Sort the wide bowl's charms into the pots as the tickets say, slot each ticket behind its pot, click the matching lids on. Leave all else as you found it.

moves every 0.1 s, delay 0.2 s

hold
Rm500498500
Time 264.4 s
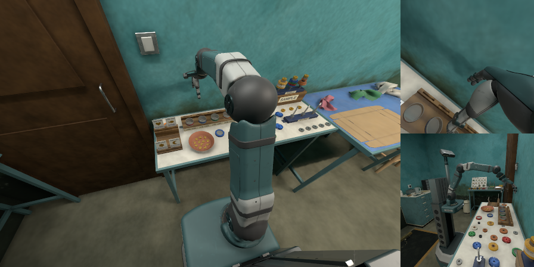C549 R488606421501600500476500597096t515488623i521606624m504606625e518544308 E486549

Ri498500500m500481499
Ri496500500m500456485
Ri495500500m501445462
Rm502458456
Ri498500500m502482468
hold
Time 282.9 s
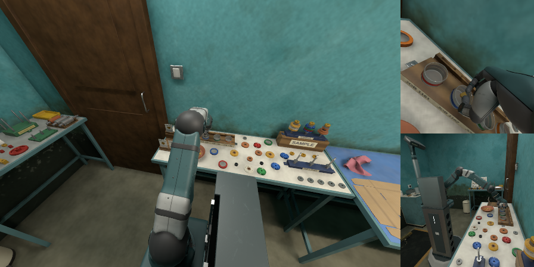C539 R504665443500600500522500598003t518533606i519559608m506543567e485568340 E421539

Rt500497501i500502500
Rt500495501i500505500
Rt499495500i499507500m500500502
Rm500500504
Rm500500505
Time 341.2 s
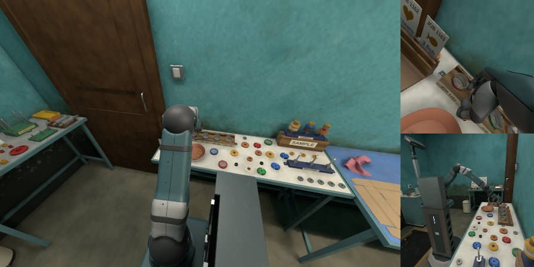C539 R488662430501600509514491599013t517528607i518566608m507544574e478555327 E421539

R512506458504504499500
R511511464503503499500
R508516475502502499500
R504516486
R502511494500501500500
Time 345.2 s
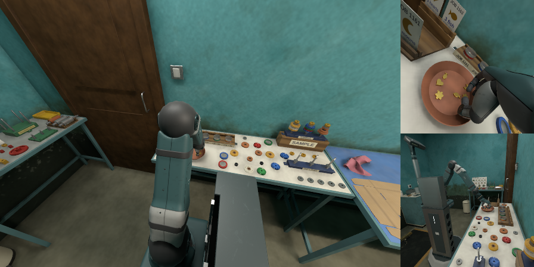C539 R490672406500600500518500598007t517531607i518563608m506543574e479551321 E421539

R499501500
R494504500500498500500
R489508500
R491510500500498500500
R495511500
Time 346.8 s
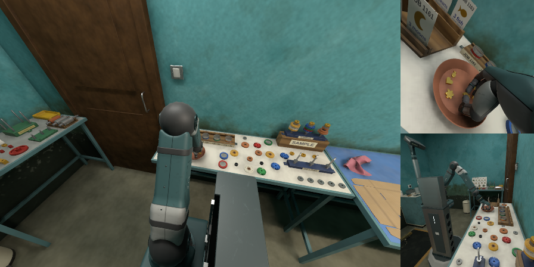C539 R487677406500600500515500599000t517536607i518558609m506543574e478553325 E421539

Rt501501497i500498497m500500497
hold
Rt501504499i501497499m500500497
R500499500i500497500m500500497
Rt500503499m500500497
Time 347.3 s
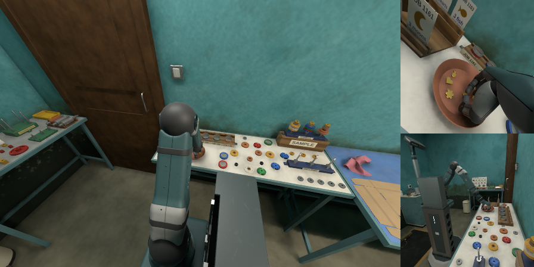C539 R487677406500600500515500599000t518535605i519556607m506543571e478553325 E421539

R500499500m500500497
Rt500504499i501497499m500500497
hold
Rt500503499m500501498
Rt500502499i500498499m500501500
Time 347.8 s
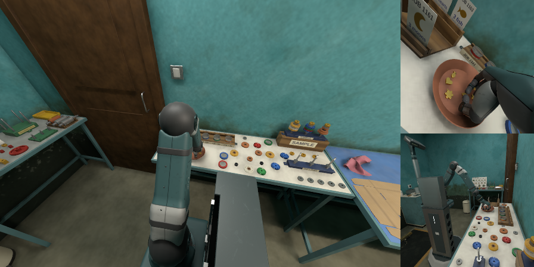C539 R487677406500600500515500599000t518535606i519555608m506544566e478553325 E421539

Rm500500501
R500499500
R500496500m500500502
R500489500
R500480500
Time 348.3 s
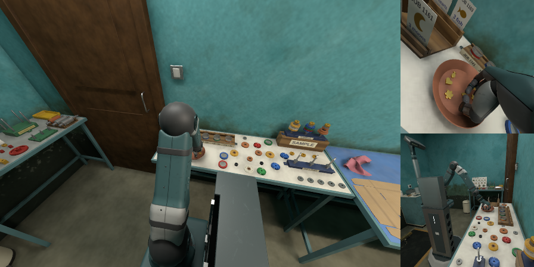C539 R487676406500600500515500599000t518535606i519555608m506544567e478553324 E421539

R504473504500501500500
R513468511500502500500
R523472520500504500500
R532484529500505500500
R538495534500506500500
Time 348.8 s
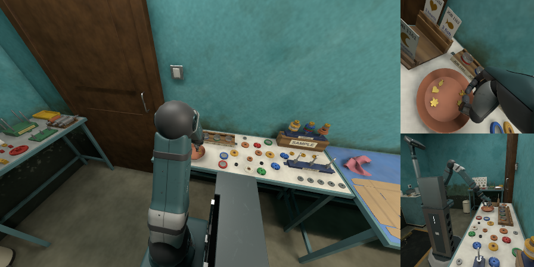C539 R492662411500600500519500598000t518535606i519555608m506544568e479549318 E421539

R540499536500506500500
R540499535500506500500
R540500534501505500500i500497499
R538502532501504499500t500503499m500500499
R533504528501504500500i501496498
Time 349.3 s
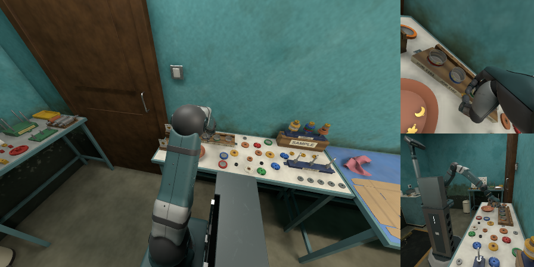C539 R513661429500600499529501596000t518535606i519555608m506544568e487559331 E421539

R525507521501503500500t500504498m500500498
R515511513m500500498
R507510506
R503506501t500503499i500497498
Rm500500501
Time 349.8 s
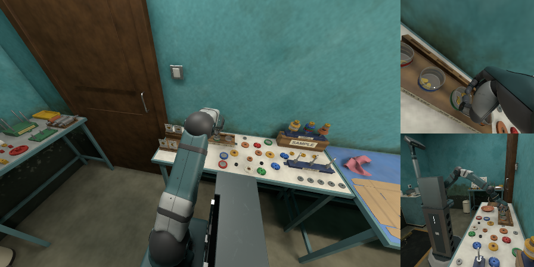C539 R524665439500600500533500594000t517535607i519555608m506544566e493569339 E421539

Rm500500502
R500499500500500500500
hold
hold
R500500500t500501499i500499499
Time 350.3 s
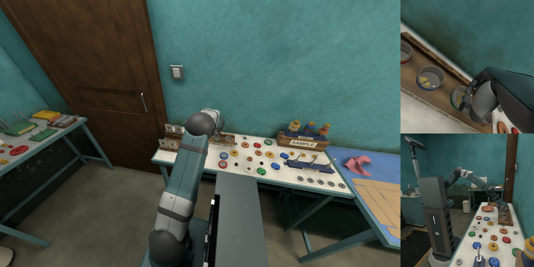C539 R525665439500600500533500594000t517535607i519555608m506544567e493569339 E421539

Rt500500499i500499500
Rt500498500i500502500
Rt500495501i499505500
Rt500495501i499508500m500500502
Rt500498500
Rm500500502
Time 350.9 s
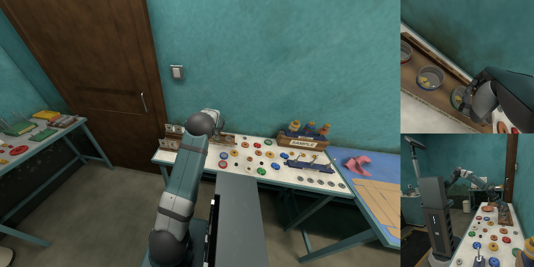C539 R525665439500600500533500594004t517532607i518558608m506544567e493569339 E421539

Rm500500502
Rm500499505
Rm500499504
R496497498m500500502
R490491493500498499500m500500501
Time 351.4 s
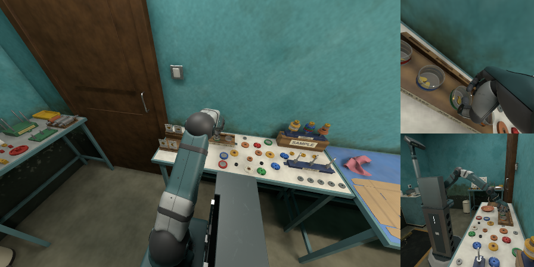C539 R525665439500600500533500594007t517531607i518563608m507543572e493569339 E421539

R481490486499495498500
R470494479497492497500
R462498474497489497500
R458499472497488496500
R457499470497487496500
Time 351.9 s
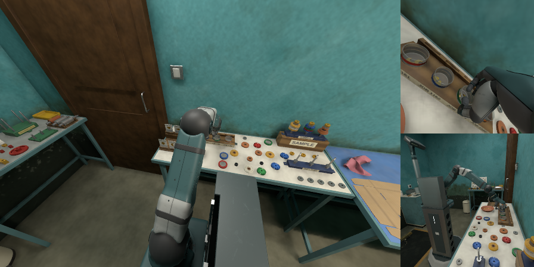C539 R515662432503600498524501597007t517531607i518563608m507543574e487560332 E421539

R457500470496487497500
R456501471496487497500
R456501471497486497500
R458504472498486497500
R461509475498487497500
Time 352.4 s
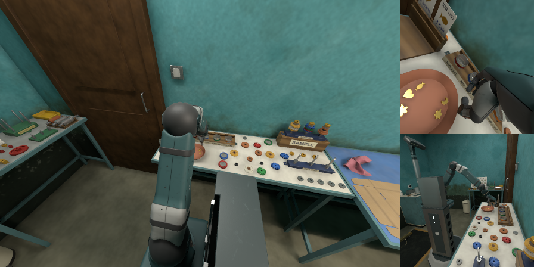C539 R492662416512599495500505600007t517531607i518563608m507543574e478551322 E421539

R469514481498490498500
R480517488498494499500
R489515494499497500500
R495507498
hold
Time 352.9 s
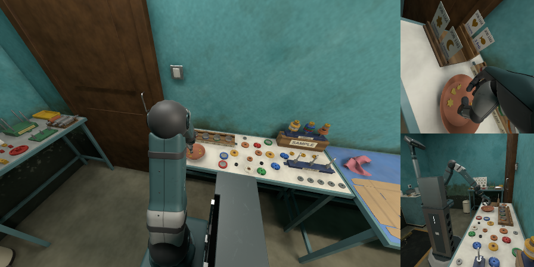C539 R477668405517598495482509598007t517531607i518563608m507543574e473550320 E421539

hold
hold
R499500503504501501500t500497500i500503500
R498500505508503502500
R497500507512505503500t500497500
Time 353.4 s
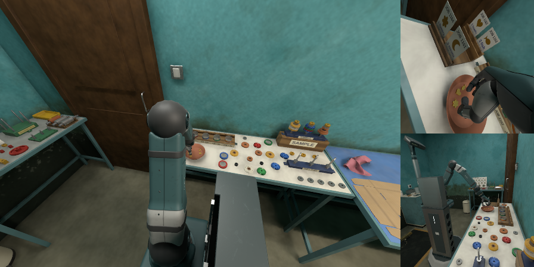C539 R476669406517599497482506598008t517531607i518564608m507543574e473550320 E421539

R497499509514506504500
R497499509516506505500
R496500509516506506500
R496500510516505506500
R496500510516504506500
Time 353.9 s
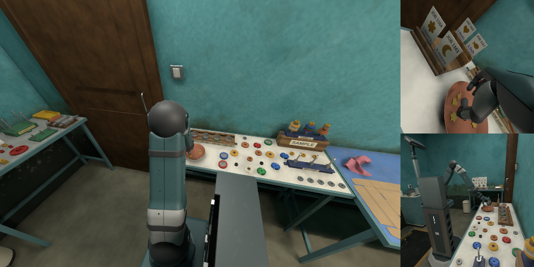C539 R474669411509597521493479598012t517528607i518566608m507543574e473551322 E421539

R497500508515504506500
R497501507513503505500
R498507505508502504500
R499512503504501502500
R500510502
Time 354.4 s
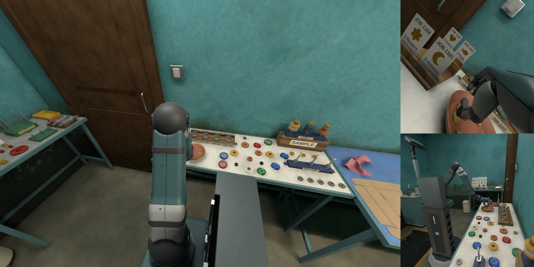C539 R472670416502590544503456590012t517528607i518566608m507543574e473556329 E421539

R500506500501500500500
R501503500
R503502501500501500500
R506502504i500500499
R509502506500502500500
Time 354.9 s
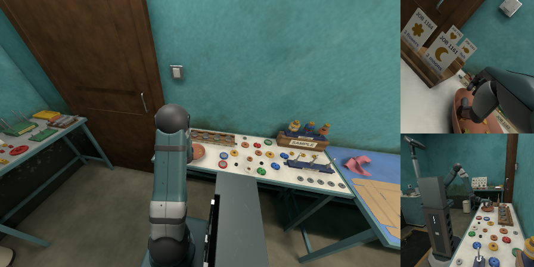C539 R473673417502589545504455589011t518529606i518566608m507543574e473558332 E421539

R510501506500502500500t500499500
R510500506500502500500
R510499506500502500500
R510499505
R506496503501501500500
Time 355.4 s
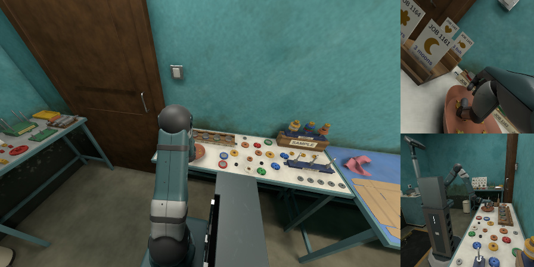C539 R478673420503589545507455589012t517528607i518566607m507543574e475559333 E421539

R502493501500500500500
R501492498497500499500
R502492496493499498500
R504496493488498497500
R505500492485498496500
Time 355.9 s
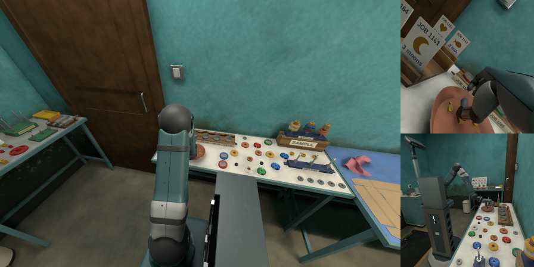C539 R480670420505591541506459591012t517527607i518566607m507543574e475557330 E421539

R506502491484497496500
R506502491484496496500
R505501491484496496500
R505501492486497497500
R504502494489498498500
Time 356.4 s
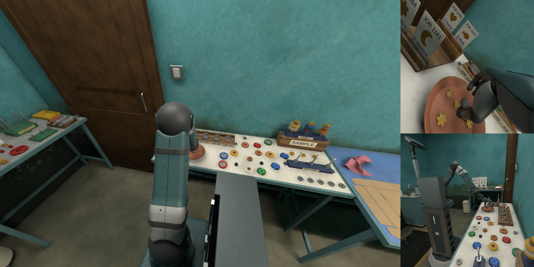C539 R483671414510599513499487599012t517527607i518566607m507543574e476553325 E421539

R503502496491498499500
R502501498
R501500499
R500500499500500500500
R500500500
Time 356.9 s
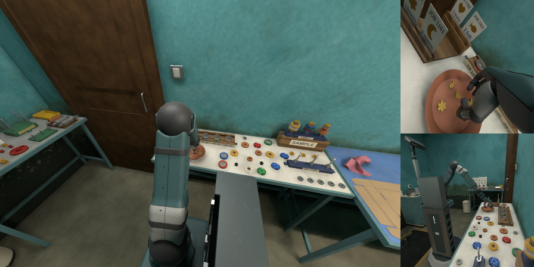C539 R484672412512599501496500600012t517527607i518566607m507543574e476553325 E421539

R500500500
R497502499500503502500
R493505498500505505500
R493510498500504504500
R496513499500503503500
R498511500
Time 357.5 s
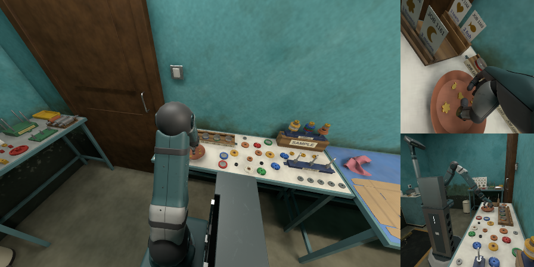C539 R482674411507600500501500600012t517527607i518566607m507543574e476554326 E421539

R499506500
hold
R500500500
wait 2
Rt500505500i500495501
hold
Ri500495500
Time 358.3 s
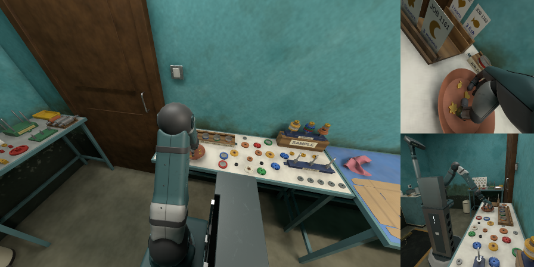C539 R482677411506600500502500600012t517528607i518566607m507543574e476555328 E421539

Rt500502500i501494500
Ri501494500
Rt500497499i500499499
Rt500500498i500499498m500500499
Rt500502498i500498498m500500497
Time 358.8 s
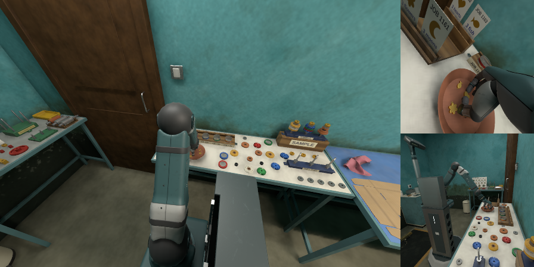C539 R482677411506600500502500600005t517532607i518559609m507543574e476555328 E421539

Rt501504499i501496499
Rm500500497
R500499500m500500497
Rm500500497
Rm500500497
